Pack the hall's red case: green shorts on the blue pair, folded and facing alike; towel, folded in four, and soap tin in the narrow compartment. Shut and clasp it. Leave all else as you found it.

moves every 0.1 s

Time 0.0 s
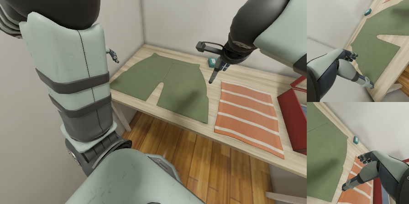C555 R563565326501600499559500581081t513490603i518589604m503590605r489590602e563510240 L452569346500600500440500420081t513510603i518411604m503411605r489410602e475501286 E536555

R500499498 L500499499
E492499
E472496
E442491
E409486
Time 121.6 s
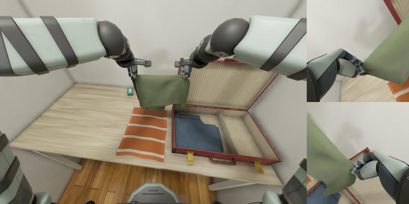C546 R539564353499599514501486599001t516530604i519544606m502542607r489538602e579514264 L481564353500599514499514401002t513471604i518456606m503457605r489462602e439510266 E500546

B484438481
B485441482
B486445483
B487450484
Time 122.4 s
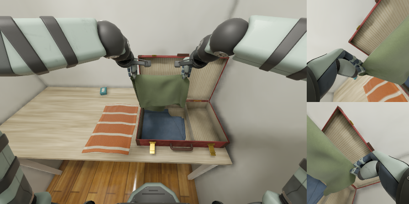C546 R538564353499599514501486599001t515530604i519544606m502542607r489538602e578514265 L481564353500599514499514401002t513471604i518456606m503457605r489462602e438510266 E500546

R498499499 B494477493
B496484495
B497490497
hold
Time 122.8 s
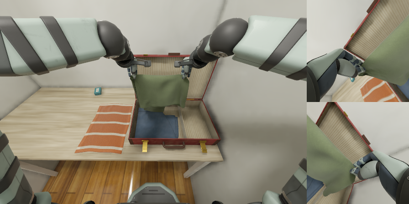C546 R538564353499599514501486599001t515530604i519544606m502542607r489538602e578514265 L481564353500599514499514401002t513471604i518456606m503457605r489462602e438510266 E500546

hold
hold
hold
hold
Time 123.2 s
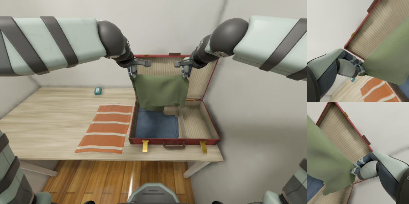C546 R539564353500599514501486599001t515530604i519544606m502542607r489538602e580514265 L481564353500599514499514401002t513471604i518456606m503457605r489462602e439510266 E500546

R501499498 L501499498
hold
hold
hold
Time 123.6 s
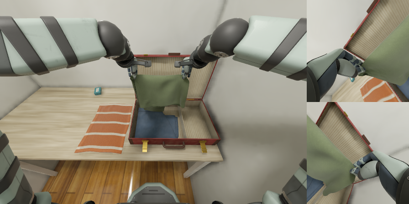C546 R538564353499599514501486599001t515530604i519544606m502542607r489538602e579514265 L481564353500599514499514401002t513471604i518456606m503457605r489462602e439510266 E500546

hold
hold
hold
hold
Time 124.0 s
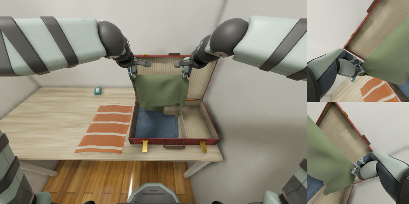C546 R538564353499599514501486599001t515530604i519544606m502542607r489538602e579514265 L481564353500599514499514401002t513471604i518456606m503457605r489462602e439510266 E500546

hold
hold
hold
hold
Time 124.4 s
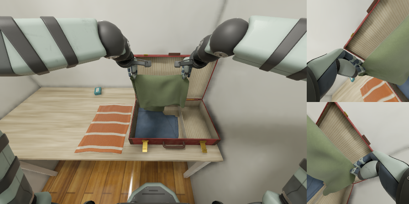C546 R538564353499599514501486599001t515530604i519544606m502542607r489538602e579514265 L481564353500599514499514401002t513471604i518456606m503457605r489462602e439510266 E500546

hold
hold
R499500509502500500500 L499500509502500500500
R499501519503500500500 L498501519504500500500
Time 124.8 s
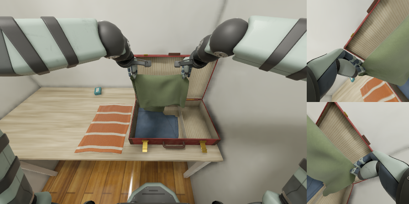C546 R538564354499599515501485599001t515530604i519544606m502542607r489538602e579514266 L481564355500599515499515401002t513471604i518456606m503457605r489462602e439510267 E500546

R498502525504501500500 L498502525504500500500
R498502526504501500500 L497502526504500500500i496527485
R498501524505500500500 L497501525505500500500
R498501523505500500500 L497501523505500500500
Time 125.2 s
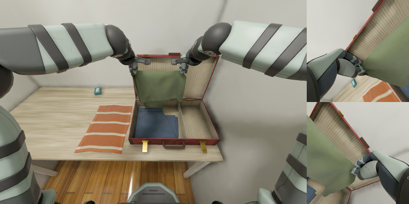C546 R538565364500598520501480598001t515530604i519544606m502542607r489538602e575516271 L481565364500598519498519402002t513470604i518456606m503457605r489462602e442514272 E500546

R498501522505501500500 L498501523505500500500
R498501522504501500500 L498502523504500500500m501513493
R499506519503501500500 L498506519504500500500
R500510514503500500500 L499510513503500500500
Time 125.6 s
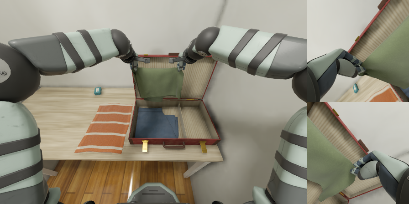C546 R537567375500597526502474597001t515530604i519544606m502542607r489538602e571520276 L480566376500597526498526403002t513470604i518456606m504457605r489462602e444518278 E500546

R501512510503500500500 L500513510503500500500
R500513509503500500500 L500512509503500500500
R500513509503500500500 L500513509503500500500
R499513510503500500500 L499513510503499500500
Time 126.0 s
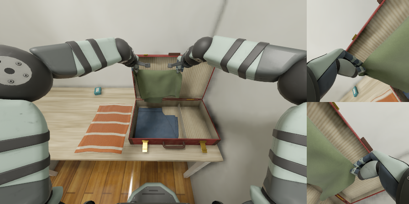C546 R537572380500595530501470595001t515530604i519544606m502542607r489538602e571523280 L480572381500596530498530404002t513470604i518456606m504457606r489462602e445521281 E500546

R500512507 L499513508
R500512504 L500512504
R500511502 L500511502
R500511502 L500511501
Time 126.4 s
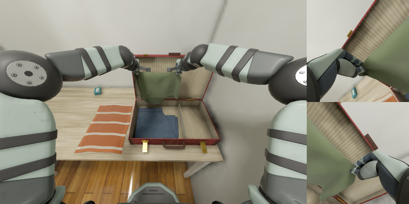C546 R538578382500595531502469595001t515530604i519544606m502542608r489538602e570525282 L480578383500595531499531405002t513470604i518456606m504457606r489462602e446524284 E500546

R500511503 L499511502
R500512503 L499512503
R500512503 L500512503
R499511502 L500512502
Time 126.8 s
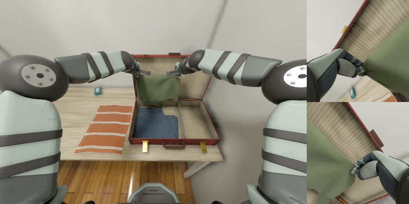C546 R538583384501595531501469595001t515530604i519544606m502542608r489538602e570528285 L480583385500595531499531405002t513470604i518456606m504457606r489462602e446526286 E500546

R499511500 L499511500
R500510497 L499511497
R500510496 L499511496
R500511496 L500510496
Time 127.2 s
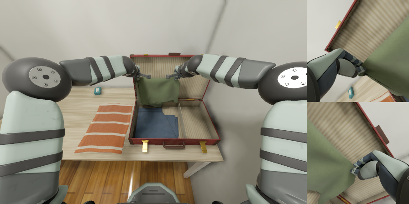C546 R537588384500595531501469595001t515530604i519544606m502542608r489538602e571530286 L480588385500595531499531405002t513470604i518456606m504457606r489462602e446528288 E500546

R500512494 L500511494
R500512492499500500500e505507504 L500512492499501500500
R500511490498500500500 L499512491498500500500
R500511490 L499511491498500500500
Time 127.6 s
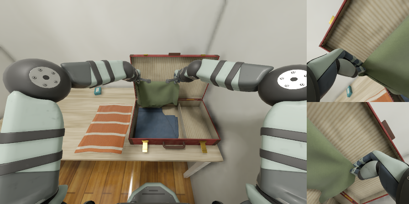C546 R538594382501595530501470595001t515530604i519544606m502542608r489538602e573531286 L480593383500596530499530404002t513471604i518456606m504457606r489462602e445529288 E500546

R499512490499500500500 L500512490
R499511491498500500500 L500511490499500500500
R499506494 L500507493499500500500
R500502497 L499502497
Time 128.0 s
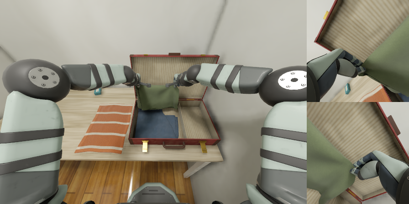C546 R537598379501596528501472596001t515530604i519544606m502542607r489538602e574532287 L480598380500596528499528404002t513471604i518456606m504457606r489462602e444529288 E500546

hold
hold
hold
hold
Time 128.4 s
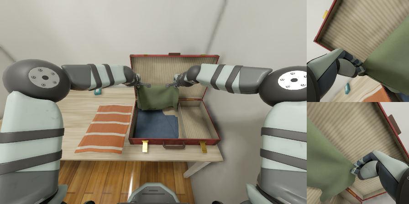C546 R537598379501596528501472596001t515530604i519544606m502542607r489538602e574532287 L480598380500596528499528404002t513471604i518456606m504457606r489462602e444529288 E500546

R499498499
hold
hold
hold
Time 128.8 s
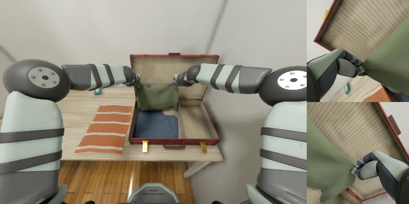C546 R537598379500596528501472596001t515530604i519544606m502542607r489538602e573532287 L480598380500596528499528404002t513471604i518456606m504457606r489462602e444529288 E500546

hold
hold
hold
hold
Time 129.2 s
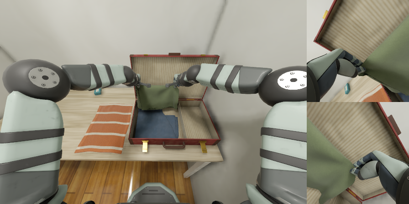C546 R537598379500596528501472596001t515530604i519544606m502542607r489538602e573532287 L480598380500596528499528404002t513471604i518456606m504457606r489462602e444529288 E500546

hold
hold
hold
hold
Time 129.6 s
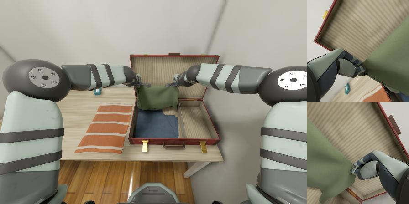C546 R537598379500596528501472596001t515530604i519544606m502542607r489538602e573532287 L480598380500596528499528404002t513471604i518456606m504457606r489462602e444529288 E500546

hold
hold
hold
hold
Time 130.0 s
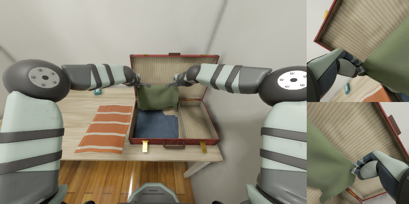C546 R537598379500596528501472596001t515530604i519544606m502542607r489538602e573532287 L480598380500596528499528404002t513471604i518456606m504457606r489462602e444529288 E500546

R500505493 L500505493
R500512488 L500512488499500500500e495505503
R500515485499500500500 L499515486
R499515486 L499515486499500500500
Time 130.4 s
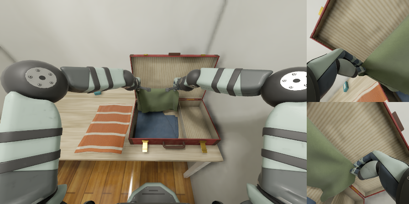C546 R537603375500596527501473596001t515530604i519544606m502542607r489538602e575532287 L480603376500596527499527404002t513471604i518456606m504457606r489462602e442530289 E500546

R499515486499500500500 L499515486499500500500
R499516486499500500500 L499515485498500500500
R499515485498500500500 L499516485
R499515485 L499515486499500500500
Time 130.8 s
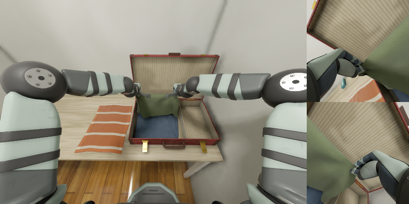C546 R537610369500597525501475597001t515530604i519544606m502542607r489538602e576533287 L480610370500597525499525403002t513471604i518456606m504458606r489462602e441530289 E500546

R500514485497501500500 L500514485497500500500
R500513484496501500500 L500513485496500500500
R499512484495500500500 L500512484495500500500
R499512484495500500500 L499512483495500500500
